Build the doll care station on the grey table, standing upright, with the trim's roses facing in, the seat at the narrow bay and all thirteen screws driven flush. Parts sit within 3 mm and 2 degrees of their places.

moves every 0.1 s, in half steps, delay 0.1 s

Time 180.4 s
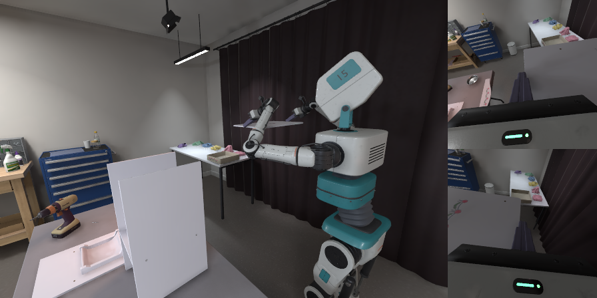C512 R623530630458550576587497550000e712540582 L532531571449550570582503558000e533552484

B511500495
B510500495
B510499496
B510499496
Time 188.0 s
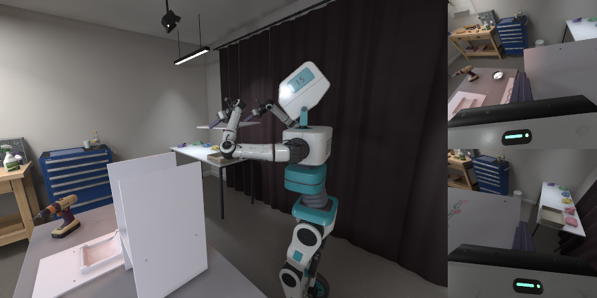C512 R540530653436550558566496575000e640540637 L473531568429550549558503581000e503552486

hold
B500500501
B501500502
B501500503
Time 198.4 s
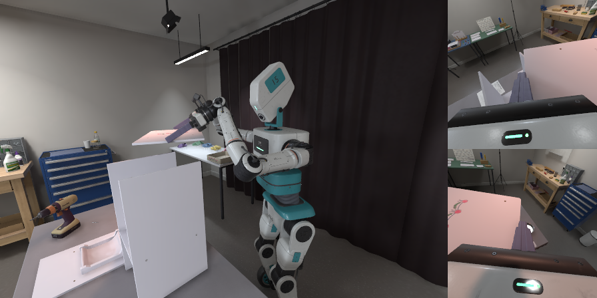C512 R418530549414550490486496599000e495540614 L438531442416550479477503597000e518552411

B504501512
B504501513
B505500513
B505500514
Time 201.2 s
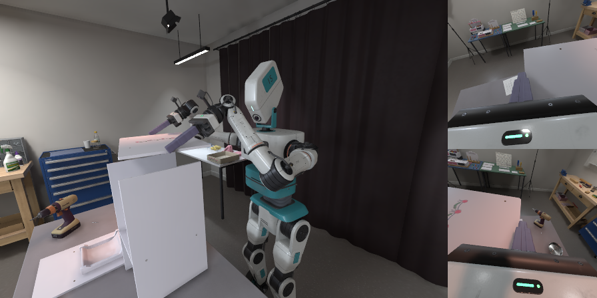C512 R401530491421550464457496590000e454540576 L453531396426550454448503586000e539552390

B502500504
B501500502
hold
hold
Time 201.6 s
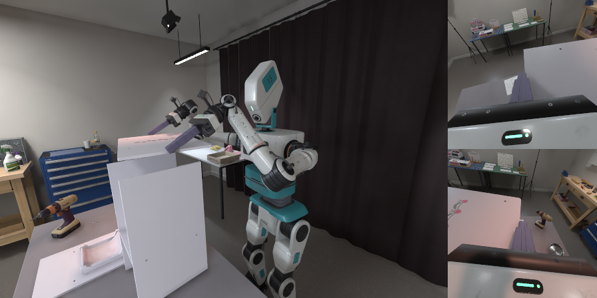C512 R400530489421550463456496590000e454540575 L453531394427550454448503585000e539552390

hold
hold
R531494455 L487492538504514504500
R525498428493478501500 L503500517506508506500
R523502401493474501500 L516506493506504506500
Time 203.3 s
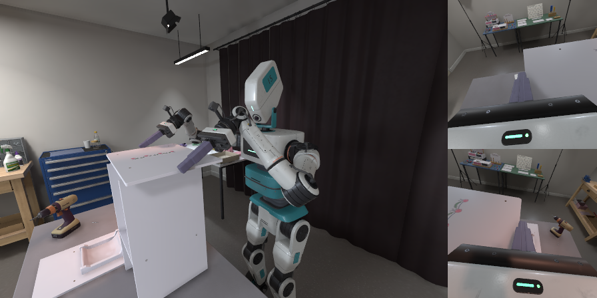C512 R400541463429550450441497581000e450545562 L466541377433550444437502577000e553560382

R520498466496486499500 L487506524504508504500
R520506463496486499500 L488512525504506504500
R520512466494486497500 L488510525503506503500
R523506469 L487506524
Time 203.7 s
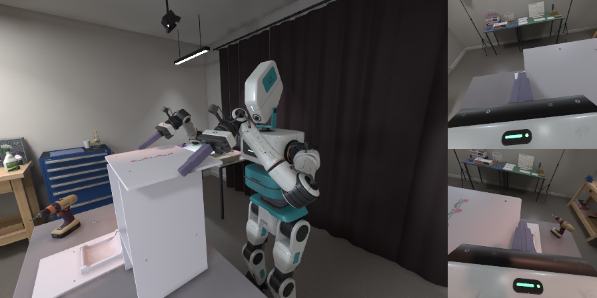C512 R398543462430551450440496580000e450546561 L466544377435551444435502576000e554562381

R526502472 L486504525
R527500473 L488504528503508506500
R527502473 L488502528
R526500475 L487502527
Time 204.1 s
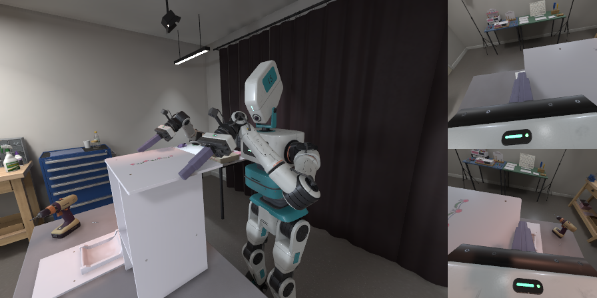C512 R398546461431551449439497579000e450547562 L467546377435551443435502576000e554563381

hold
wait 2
R527494476
R523494480 L489496520
R520494483 L491496517
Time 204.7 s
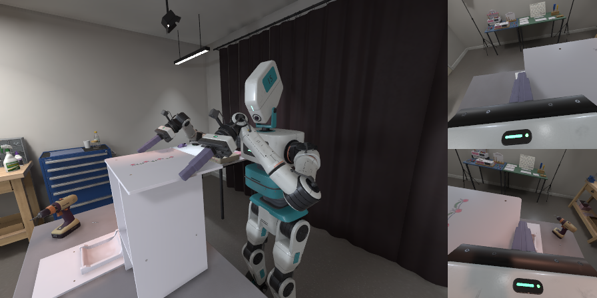C512 R398547461431550448439497579000e450548562 L467547377435550443435501576000e555564381

R516492485496490499500 L494498514
R514492486 L496498513
R513494487 L496500513
R514498489 L496502513
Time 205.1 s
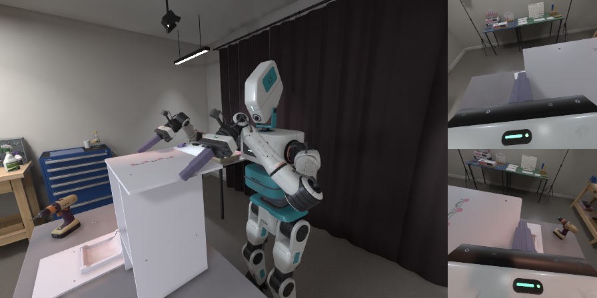C512 R398546461432550447437497578000e450548563 L467547376434550444436501577000e556564381

R513500490 L496504510
R513502490 L496506510
hold
hold
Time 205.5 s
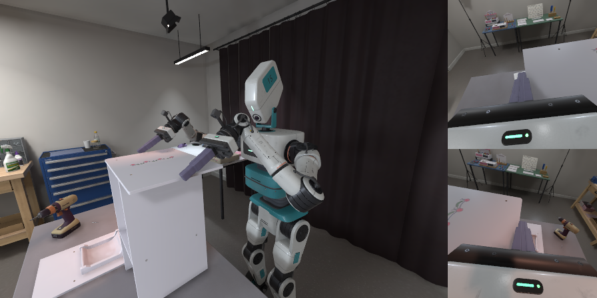C512 R398547461432550446437498577000e450549564 L467547376433549445437500577000e557564380

R516500490499496499500 L498508513
R517500492 L501508513
R517500492 L497506511501506499500
hold
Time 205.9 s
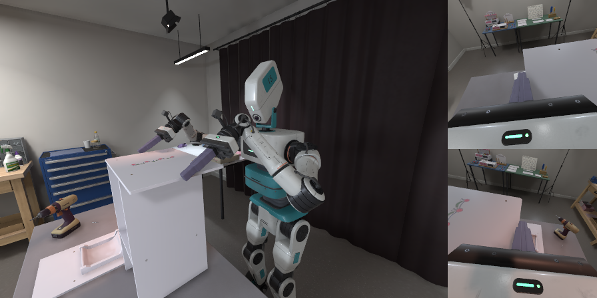C512 R398547462432550446437498578000e450549564 L468547377432549445437500577000e557565380

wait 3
R511502489499496499500 L491506506
R509502486 L490506504
R507502484 L490506504
hold
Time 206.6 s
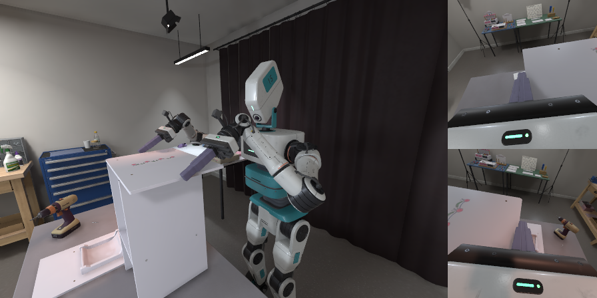C512 R399547462432550446437498578000e450549564 L468547377432549445437500578000e557565380

hold
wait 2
R506502486 L487506504
R503502483 L486506503
hold
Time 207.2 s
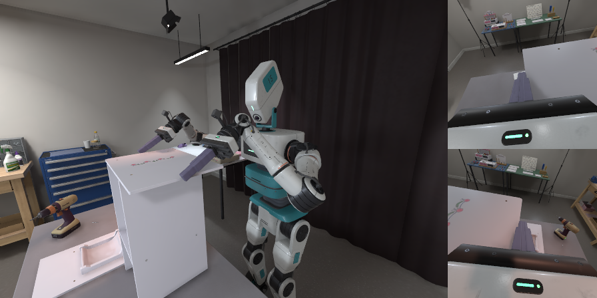C512 R398547461432550446437498578000e450549563 L467547376432549445437500578000e557565380

hold
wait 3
R507500490
R506500492 L493506504
R504500493 L494506503
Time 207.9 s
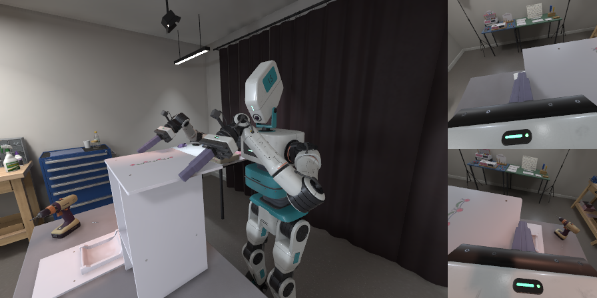C512 R398547461432550446437498577000e450549563 L467547376432550445437500578000e557565380

R501500496 L497506500
R500500500 L500506497
R497500506 L504504496
R504494521 L521492499503508503500
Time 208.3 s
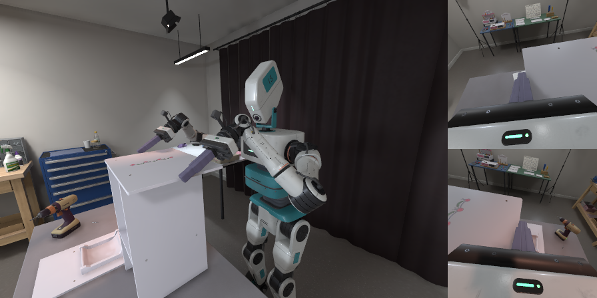C512 R397547461433550445436499577000e450549564 L467548375432550447438500579000e559565380

R515484541 L541482507507514507500
R535478553 L559476526508518506500
R549480558 L570476540507516504500
R553482560 L576480540507514504500e571486481
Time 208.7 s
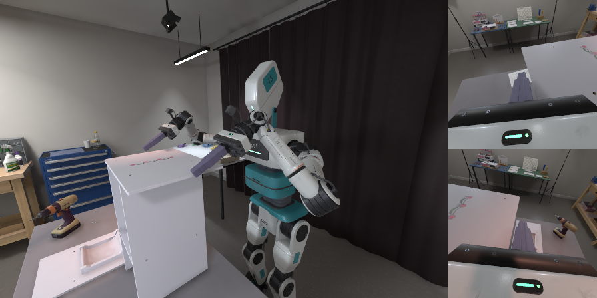C512 R403544470433549444436499576000e451549571 L477544379425549456447494585000e566566377

R553484560 L580486533507512504500
R558490558 L585492526506510503500
R558496558 L588500520504510501500
R558500558 L589502519504510501500
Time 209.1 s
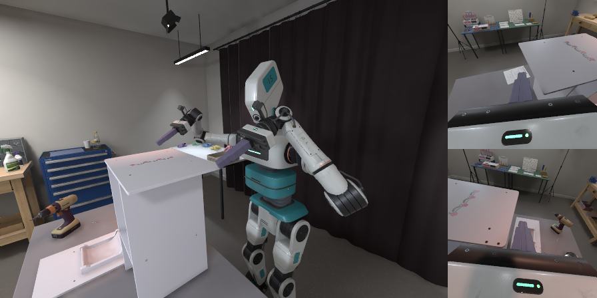C512 R415541483433549444436499576000e455548583 L495541386419548465455489589000e583564374

R559500557 L588500518504508501500e602502509
R559500557 L575500516504506501500e578510513
R556500554 L558502510504506501500e542520514
R548502546 L532502504
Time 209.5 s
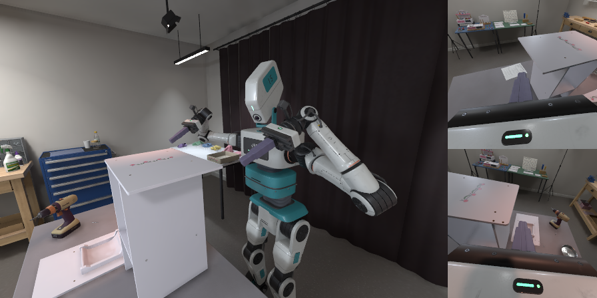C512 R428541496433549444436499577000e461548595 L512541390417547471460485591000e603566375

R536502537
R520502520
hold
R500500500
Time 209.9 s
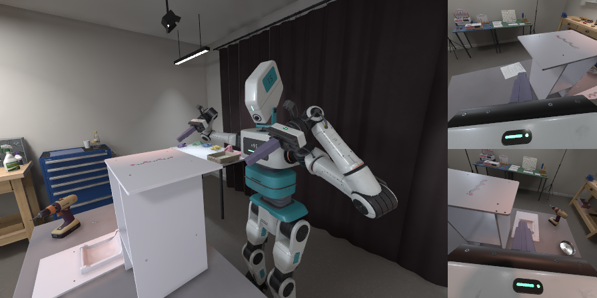C512 R434541502433549444436499577000e466548602 L515541390416547472461485591000e605568376

hold
hold
hold
hold
R473484476 L469494488499498499500e492474494
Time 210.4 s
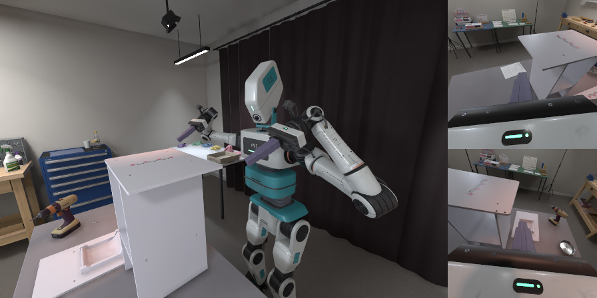C512 R434541502433550445436499577000e466548602 L515541390416547472461485591000e605568376

R444470451 L432488474497494497500e462466484
R418466431500500500500 L407482451494490497500e411474484
R404470420499500501500 L396474440492486497500
R403482413 L397472430489480494500
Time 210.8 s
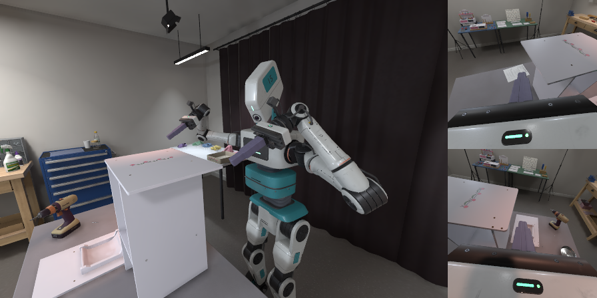C512 R421535491434550444435499576000e459546591 L500538382419549467456488589000e596563374

R405498412497500503500 L403476427486474494500
R413518414 L406500453487478496500
R424532423 L411524487492484497500
R444534440497500503500 L428530507493490499500
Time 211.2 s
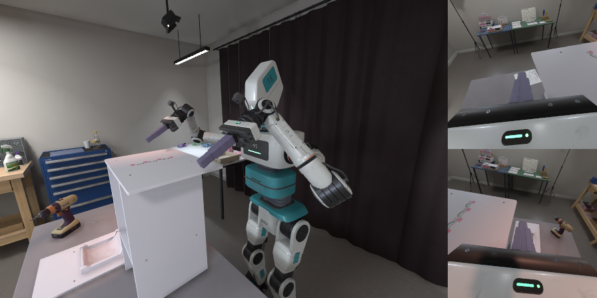C512 R401536472434550444435499576000e452546573 L479537370428549451442498582000e572558375

R462528459 L448524512494494500500
R480516480 L473514510
hold
L500500500
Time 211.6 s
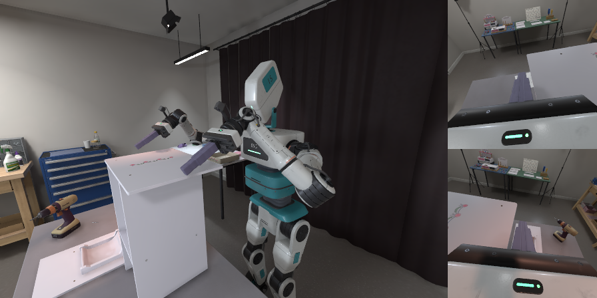C512 R394541464433549444435500576000e451548565 L469541372431548446439501579000e562559377

hold
hold
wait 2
R506510494e501498507 L497510503
R509520489e500506503 L493520507501498501500
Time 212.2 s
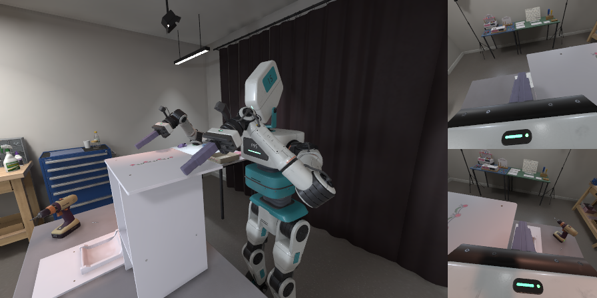C512 R394541464433548443435500576000e451548565 L469541372431548446439500579000e563559377

R509522489e500510503 L490522507
R507520490 L491520506
R507514493 L494516506
R507512493 L496512507
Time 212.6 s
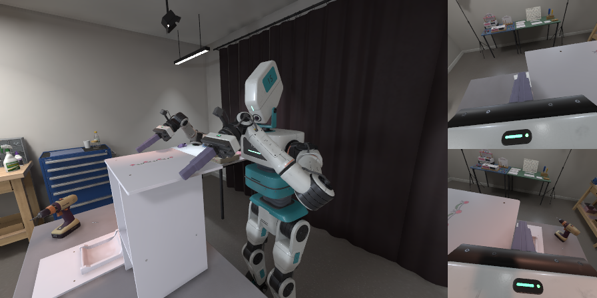C512 R396546462433548443435500576000e451550565 L468546374431548446438500579000e562562378

hold
hold
R500500500497500500500
hold
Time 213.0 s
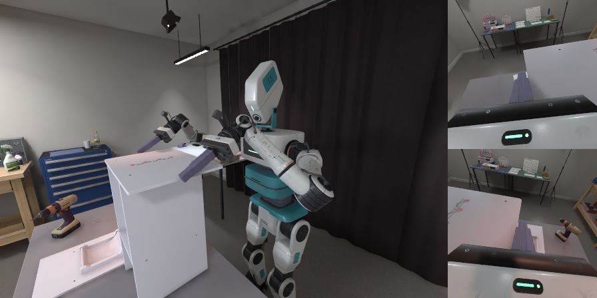C512 R397547461433548443435500576000e450550566 L467547374431548446439500579000e562562378

R500500500500500500500 L500500500
R499500499 L500502500
R501500496 L497502503
R504500496 L496500504
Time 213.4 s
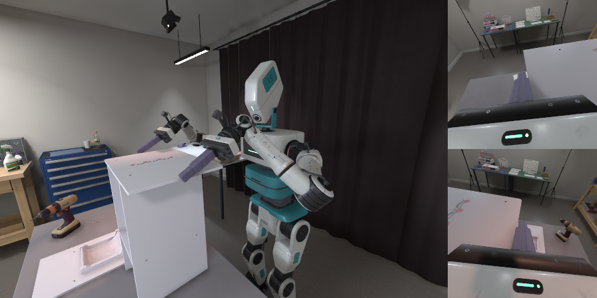C512 R397547461433548443435500576000e451550565 L467547374431548446438500579000e562562378

R506500494 L496500507
R504500493 L494500508
R506500492 L494500508
R509500489 L493500510
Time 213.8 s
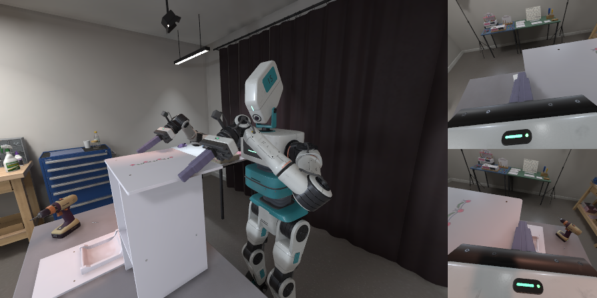C512 R397547461433548444436500577000e450550565 L466547375431548446438500578000e561562378

hold
hold
hold
hold
hold
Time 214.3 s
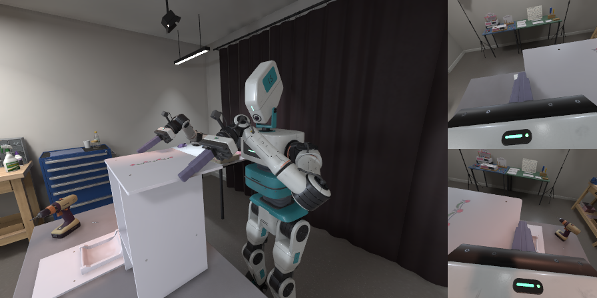C512 R398547461432548445437499577000e450550564 L466547375432548445437500578000e560562379

R509500492 L494500511
R511500494 L496500513
hold
hold
hold
